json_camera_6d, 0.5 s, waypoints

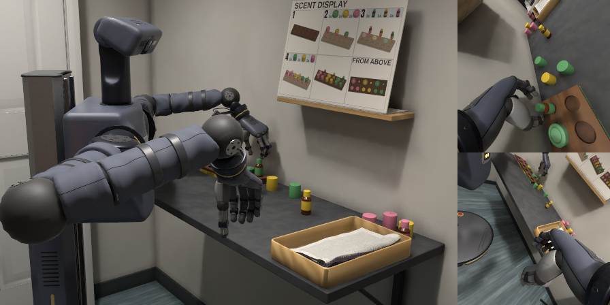R 4 138 991, -2 97 24, 32 -22 92, 62, tips 15 9 125, 21 85 125, 4 85 126, -13 86 122, -27 88 109. L 101 3 1818, 15 90 41, -75 -17 64, 43, tips 15 -18 124, 24 -76 126, 6 -76 125, -10 -40 66, -21 -39 60. Base. Camera 1342, 1 -97 -24
{"right": {"position": [0.004, 0.138, 0.991], "rotation": [-0.949, -0.090, 0.303, 0.316, -0.222, 0.923], "gripper": 0.062, "thumb": [0.015, 0.009, 0.125], "index": [0.021, 0.085, 0.125], "middle": [0.004, 0.085, 0.126], "ring": [-0.013, 0.086, 0.122], "little": [-0.027, 0.088, 0.109]}, "left": {"position": [0.101, 0.003, 1.818], "rotation": [-0.644, 0.398, -0.653, -0.751, -0.167, 0.639], "gripper": 0.043, "thumb": [0.015, -0.018, 0.124], "index": [0.024, -0.076, 0.126], "middle": [0.006, -0.076, 0.125], "ring": [-0.010, -0.040, 0.066], "little": [-0.021, -0.039, 0.060]}, "base": [0.000, 0.000, 0.000]}

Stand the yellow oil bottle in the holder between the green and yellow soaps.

{"right": {"position": [0.004, 0.138, 0.991], "rotation": [-0.949, -0.090, 0.301, 0.314, -0.224, 0.923], "gripper": 0.062, "thumb": [0.015, 0.009, 0.125], "index": [0.021, 0.086, 0.125], "middle": [0.004, 0.086, 0.126], "ring": [-0.013, 0.086, 0.122], "little": [-0.027, 0.088, 0.109]}, "left": {"position": [0.099, -0.003, 1.816], "rotation": [-0.645, 0.397, -0.653, -0.751, -0.167, 0.639], "gripper": 0.043, "thumb": [0.015, -0.018, 0.124], "index": [0.024, -0.076, 0.126], "middle": [0.006, -0.077, 0.125], "ring": [-0.010, -0.040, 0.065], "little": [-0.021, -0.039, 0.059]}, "base": [0.000, 0.000, 0.000]}
